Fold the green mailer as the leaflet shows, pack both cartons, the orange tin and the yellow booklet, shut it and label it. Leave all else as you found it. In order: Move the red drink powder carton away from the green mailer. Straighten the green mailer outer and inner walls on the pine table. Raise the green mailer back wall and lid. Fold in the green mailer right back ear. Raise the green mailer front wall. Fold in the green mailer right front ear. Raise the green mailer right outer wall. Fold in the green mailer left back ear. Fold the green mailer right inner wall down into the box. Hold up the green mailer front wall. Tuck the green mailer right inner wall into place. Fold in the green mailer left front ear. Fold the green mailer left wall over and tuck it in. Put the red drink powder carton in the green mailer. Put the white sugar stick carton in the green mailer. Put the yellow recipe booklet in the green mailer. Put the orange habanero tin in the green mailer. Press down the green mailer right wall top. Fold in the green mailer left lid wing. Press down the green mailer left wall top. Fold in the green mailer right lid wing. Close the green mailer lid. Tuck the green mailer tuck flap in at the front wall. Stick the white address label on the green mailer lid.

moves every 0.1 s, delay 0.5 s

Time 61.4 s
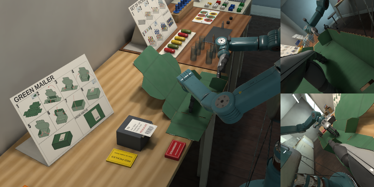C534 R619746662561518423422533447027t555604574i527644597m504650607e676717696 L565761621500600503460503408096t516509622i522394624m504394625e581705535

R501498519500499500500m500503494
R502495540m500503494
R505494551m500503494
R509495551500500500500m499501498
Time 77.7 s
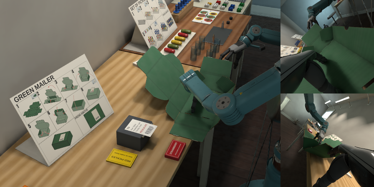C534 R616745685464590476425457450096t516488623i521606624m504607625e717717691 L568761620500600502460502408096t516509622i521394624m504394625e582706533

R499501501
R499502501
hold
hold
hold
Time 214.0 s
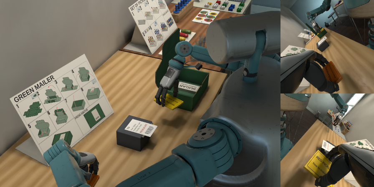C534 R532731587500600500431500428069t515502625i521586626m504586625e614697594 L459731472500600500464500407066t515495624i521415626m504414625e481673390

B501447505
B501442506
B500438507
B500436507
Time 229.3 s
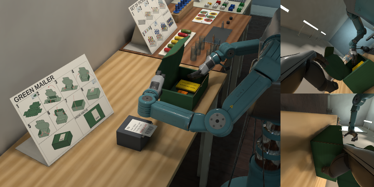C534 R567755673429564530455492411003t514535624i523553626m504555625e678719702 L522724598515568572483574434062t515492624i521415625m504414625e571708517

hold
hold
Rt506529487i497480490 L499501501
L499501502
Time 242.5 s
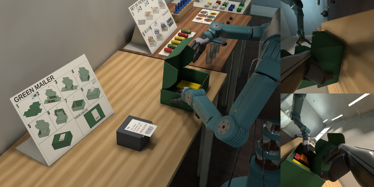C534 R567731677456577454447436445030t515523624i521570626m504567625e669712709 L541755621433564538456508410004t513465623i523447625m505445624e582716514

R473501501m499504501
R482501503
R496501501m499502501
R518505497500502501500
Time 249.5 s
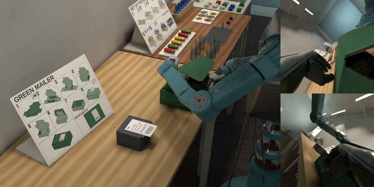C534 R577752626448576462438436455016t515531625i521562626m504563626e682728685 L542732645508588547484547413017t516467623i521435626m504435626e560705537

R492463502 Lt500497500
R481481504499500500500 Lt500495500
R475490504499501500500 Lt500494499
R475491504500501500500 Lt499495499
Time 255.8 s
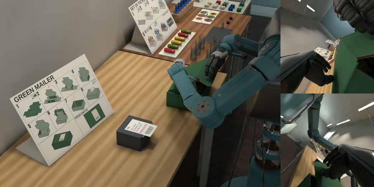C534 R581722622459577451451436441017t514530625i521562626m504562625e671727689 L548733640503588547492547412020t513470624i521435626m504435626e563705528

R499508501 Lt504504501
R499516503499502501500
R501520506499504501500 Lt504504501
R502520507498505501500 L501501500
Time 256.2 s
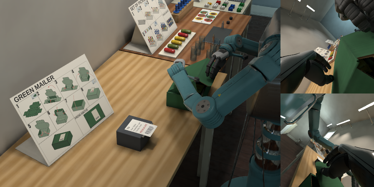C534 R582722621459577451451436441015t515532624i521562626m504562625e672727689 L548733640503588547492547412020t514470624i521435626m504435626e563705528

R500519508498506502500t499498500 Lt503503500
R497517508498507503500e515502493
R491512508498508503500
R486506507497508503500
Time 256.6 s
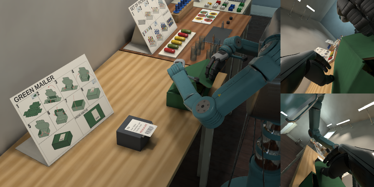C534 R581726622458576451451435442014t516533624i521562626m504562625e674727689 L548733640503588547492547412020t515470624i521435626m504435626e563705528

R489503505t500501500 Lt501502501
Lt501503501
R498500501500501500500
Rm500502501
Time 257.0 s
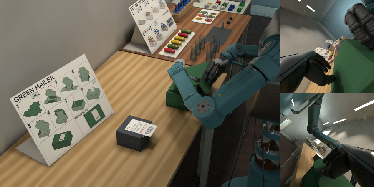C534 R581733625451573452448432449016t515531624i521562626m504562626e681727688 L548734640504588547492547412022t517472624i521435626m504435626e563706528

Rm500503501 Lt501504501
R498499501
R496495501m499503501 L500501500
R494491502m499503501 L499500501
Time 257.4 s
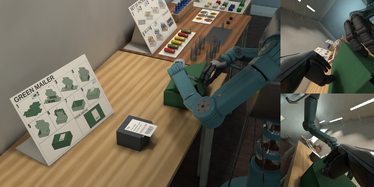C534 R578735627446571454446429454015t515531624i521562626m504561625e681728686 L548733640504588547492547412020t516470624i521435626m504435626e563706528

R493490503 L498499501t501504501
R493490503m499503501 L498499501
R493490502m499503501 L498499501t501505501
R493490502 L498499500
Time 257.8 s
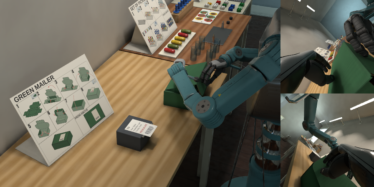C534 R578735627446571454446429454015t515532624i521562626m505561625e682728685 L548733640504588547492547412020t516470624i521435626m504435626e563706528

L499500500
hold
hold
Rm500503502 Lt502505501
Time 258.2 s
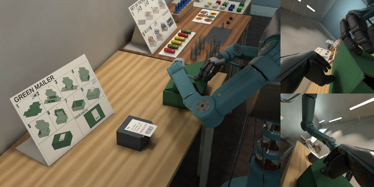C534 R576731628446571454446429455015t515532624i521562626m504562625e679729685 L547732640503588547492547412020t515470624i521435626m504435626e562705529

R498500501
hold
R503495502 L499501500t503505501
R509489504 L498500501
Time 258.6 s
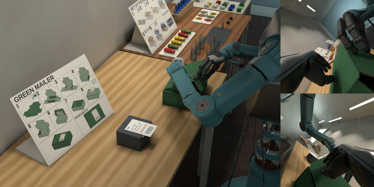C534 R575729628446570454446429455015t515532624i521562626m504562625e677729685 L547731640503588547492547412021t514471624i521435626m504435626e562705529

R516489502m500501500 L498498501
R520493498m500498499 L498498501t501504500
R517500496m500497499 L498498500t500503500
R511506496 L498498501
R506506497
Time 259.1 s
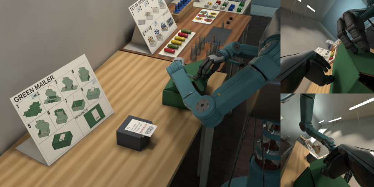C534 R575728629446570454446429455016t515532624i521562626m504564626e678729686 L546731640504588547492547412021t515471624i521435626m504435626e562705529

Lt499500500
Lt499498500
Lt499497500
L500500500
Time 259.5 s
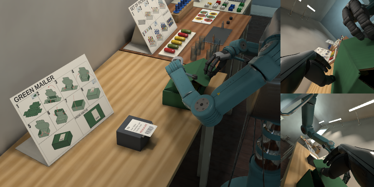C534 R582725628446571454446429455016t515532624i521562626m504563626e684727686 L546731641504588547492547412023t517473624i521435626m504435626e562704530

Lt500498500
R500505501e501500499 Lt500499500
R499511501e502499500
R497514502e499499502
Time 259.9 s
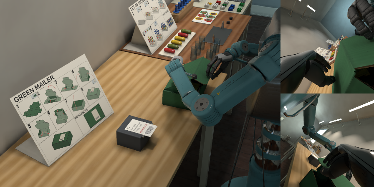C534 R584727628446571454446429455015t515532624i521562626m504562626e686727686 L545730641504588547492547412023t515473624i521435626m504435626e561704530

R494514503m500499499e496499504
R491512504e493500504
R489511504e491500503
R488509504m501499500e490500502
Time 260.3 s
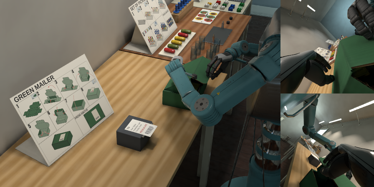C534 R584727628446571454446429454015t515532624i521562626m504563626e686727686 L545730641504588547492547412021t515471625i521435626m504435626e561704530

R487507505e489500502
R487506505e488500502
R487505505e488501502 Lt501501500
R490502504m499501500e492501501
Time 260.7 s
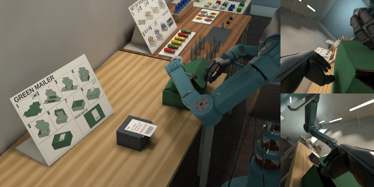C534 R581733629446571454446429454015t515532624i521562626m504562625e685727688 L545730641504588547493547412021t515471625i521435626m504435626e561704530

Rm499502501e496500500
hold
Rm499502501 Lt502503501
Rm499503501
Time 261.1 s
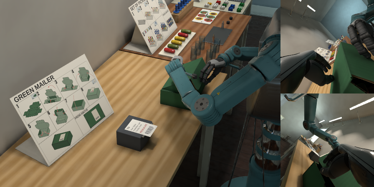C534 R576736631446571454446429454014t515532624i521562626m505561625e681727689 L545730641504588547493547412020t514470624i521435626m504435626e561704530

R499504501 L502503499
R498508501 L504505499
R498509501 L505506498t503504501
R497508501m500503501 L505506498
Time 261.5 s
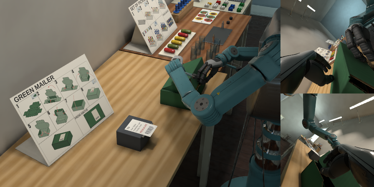C534 R574737632446571454446429454014t515532624i521562626m504561625e678727689 L545730641504588547492547412019t514470624i521435626m504435626e561704530

R497508501 L505506498t504505501
R497507501 L505506498t505506501
R499506501500500500500 L505507498t506506501
R500504500 L505507498t507507501
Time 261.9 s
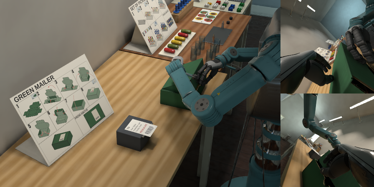C534 R574739632446571454446429454015t515532624i521562626m504561625e678727689 L546731641503588547492547412019t513469624i521435626m504435626e562704529

R500502500m499504501 L505506499
L504505499t508508502
Rm499504502 Lt508509502
Lt509509502
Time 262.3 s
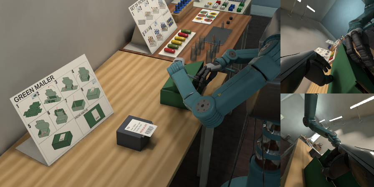C534 R573742632446571454446429454015t515532624i521562626m504561625e678727689 L547732640503588547492547412019t512469624i521435626m504435626e562705528

Rm499504502 Lt510510502
R502497499
R506493498m499505501 L503504499t510511502
R512487501 Lt509511502
R518482508501501499500m500504500 Lt508510502
R523479518502501497500m500500499 L501503499
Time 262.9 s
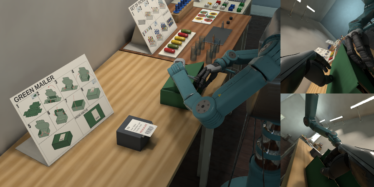C534 R574743632446571454446429454015t515532624i521562626m504561626e679727689 L548732640503588547492547412018t513468623i521435626m504435626e563705528

R525476529503500496500m501497499 L502505499t501504501
R520478538505499494500 L502507499t500503501
R512483544508498491500e506472533 L502508499t499502501e500500498
R505488548509498489500m500499500 L502508499t498501501
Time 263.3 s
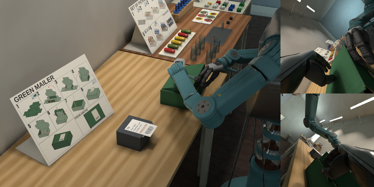C534 R576740632446571454446429454016t515532624i521562626m503565626e681726690 L548733640503588547492547412023t520473624i521435626m504435626e563706528

R501491550510497488500 L501507499t497500500
R499492551511497488500 L501507499t496500500
R499493549511497488500 L501508500t496500499
R499495533507498492500 L501508500t496500499
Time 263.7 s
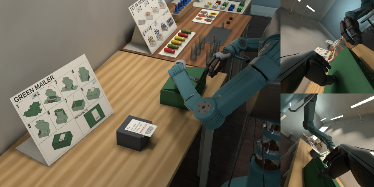C534 R586731643450576458442435451016t515532624i521562626m504563625e689718700 L549734639504588547492547412026t521476625i521435626m504435626e564706528

R499498514 L500508500t496500499
L500505500t496500500
L500503500t497500500
hold
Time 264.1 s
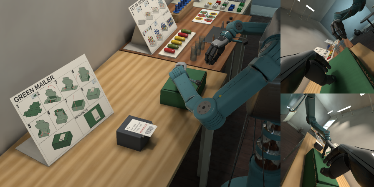C534 R588727665466589469435454440015t515532624i521562626m504563625e687706713 L550737639504588547492547412024t519474626i521435626m504435626e564706527

hold
L499488500t497504501i500498500m500498500
R500500500 L498475497501499500500t497511501i500493500m500493500
L496472482504497501500t500508500
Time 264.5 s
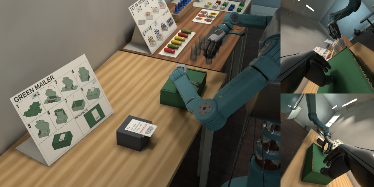C534 R588726674473593474433462436015t515532624i521562626m504563625e685701717 L550739639504588547493547412021t516471624i521435626m504435626e565707527

L494479466506494502500t502504500
L491489454508492502500
L490497449509491502500
L489501447510490502500
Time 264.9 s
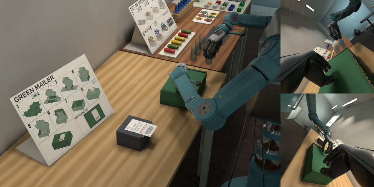C534 R588726674473593474433462437015t515532624i521562626m504563625e685701717 L550736639504588547493547412024t513473625i521434626m504434626e564707527

L490502447510490503500
L490502449509491503500
L490502452508491502500
L489502451509491502500e550514483
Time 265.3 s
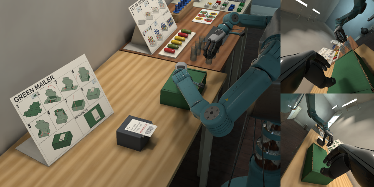C534 R588726674473592474433462437015t515532624i521562626m504563625e685701717 L546729624497584555500555416036t515479625i521428626m504428626e567702512

L489502448509490503500
L488503446510489503500
L489503446510489503500
L489503445509489503500
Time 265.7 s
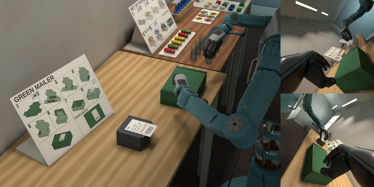C534 R588726674472592474433462437015t515532624i521562626m504563625e685701717 L542729602486575564508566425036t515479625i521428626m504428626e583699494

L489503445509490503500
L489503446510490502500e527519518
L489503447510490502500e520520520
L488505448510489502500e512520522
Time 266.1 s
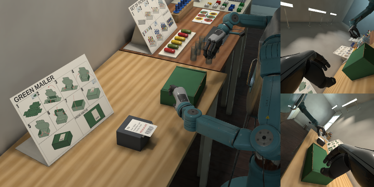C534 R588726674472592474433462437015t515532624i521562626m504563625e685701717 L537729580473565571516576437036t515479625i521428626m504428626e605706489

L486508449510489503500e503521525
L484520468508492502500e490520527
L482536494505495501500
L485532506
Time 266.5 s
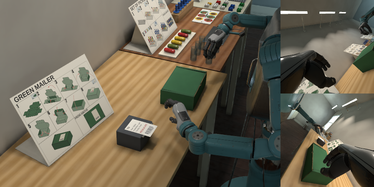C534 R588726674472593474433462437015t515532624i521562626m504563625e685701717 L531729558460554575521584451036t515479625i521428626m504428626e620713494

L493515505
hold
hold
hold
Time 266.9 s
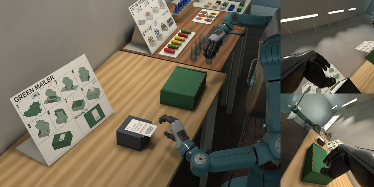C534 R588726674472593474433462436015t515532624i521562626m504563625e685701717 L525734541449543575523590464036t515479625i521428626m504428626e621721503

hold
L493507507
L485514514
L483513516
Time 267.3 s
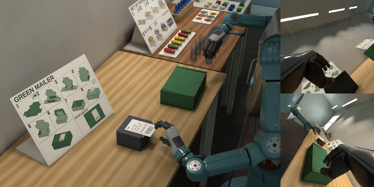C534 R588726674473593474433462436015t515532624i521562626m504563625e685701717 L522740543448542575524591466036t515479625i521428626m504428626e616724509

L486508515
L488503514
L490500512
L494500507
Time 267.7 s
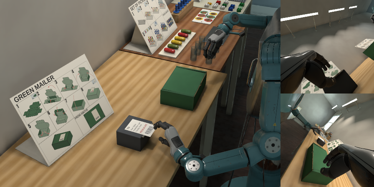C534 R588726674473593474433462436015t515532624i521562626m504563625e685701717 L520743545448542574524591465036t515479625i521428626m504428626e615725509

hold
L500500500
hold
Lt500495500i500504500m500504500
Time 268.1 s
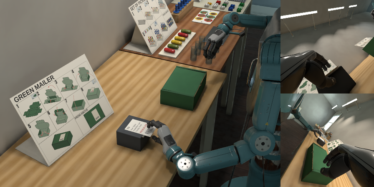C534 R588726674473593474433462436015t515532624i521562626m504563625e685701717 L514745551448542575524591466036t515479625i521428626m504428626e608727514

Lt500492500i500506500m500506500
Li500506500m500506500
Lt500494500i500506500m500506500
Lt500495500i500506500m500506500
Lt500495500i500506500m500506500
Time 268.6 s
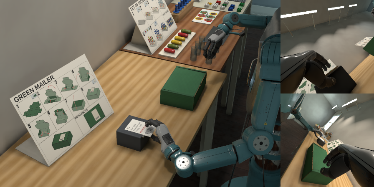C534 R588726674473593474433462436015t515532624i521562626m504563625e685701717 L513745552448542574524591465035t515479625i521428626m504429626e607727515

Lt500494500i500507500m500506500
Lt500494500i500507500m500506500
Lt500494499i500507499m500506499
Lt500494499i500506499m500506499
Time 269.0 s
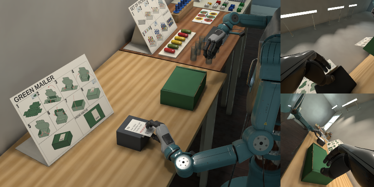C534 R588726674473593474433462437015t515532624i521562626m504563625e685701717 L513745552448542574524591465019t515470625i521436626m504436626e607727515

Lt500495500i500502500m500501500
Lt500499499i500502499m500501499
Lt501495498i499506498m500503498
Lt501491496i499509496m500505497
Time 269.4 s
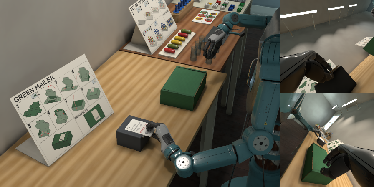C534 R588726674473593474433462437015t515532624i521562626m504563625e685701717 L513745552448542574524591465004t515463625i521444626m504444626e607727515

Lt501488496i499510496m501506498
hold
hold
hold
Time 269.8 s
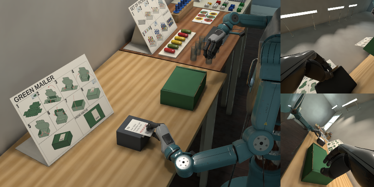C534 R588726674473593474433462437015t515532624i521562626m504563625e685701717 L513745552448542574524591466001t515461625i521445626m504445626e607727515

hold
hold
hold
hold
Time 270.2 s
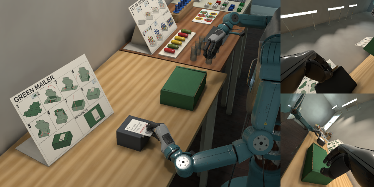C534 R588726674473593474433462437015t515532624i521562626m504563625e685701717 L513745552448542575524591466000t515459624i521446626m505446626e607727515

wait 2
R487500511504501496500 L500494500
R475500522508502492500 L500486500e506497491
R469499527509503490500 L501479499
R470499527509503490500 L502475498
R470498527509503490500 L503470496
R472499525509503491500 L504467496
R482499516506502494500 L506465501501500500500
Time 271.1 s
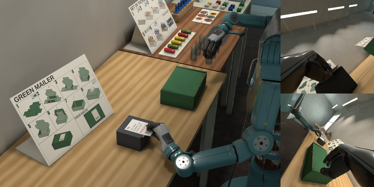C534 R587727675474594476432465436015t515532624i521562626m504563625e682701717 L513744552448542574524591466000t515459624i521447625m505447625e607727515

L509466509502500499500e512493488
L513474525503500498500e514498495
L516486541504500497500e515505506
L516495550505499497500e515509514
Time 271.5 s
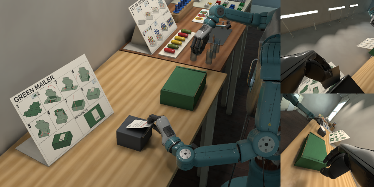C534 R574726688488599489425484436015t515532624i521562626m504563625e664700718 L514734552448542574524591465000t515459624i521448625m505448625e611725510

L517498553505499497500
L517499553505500497500
L517499553505500497500
L517499553505500497500e506509519
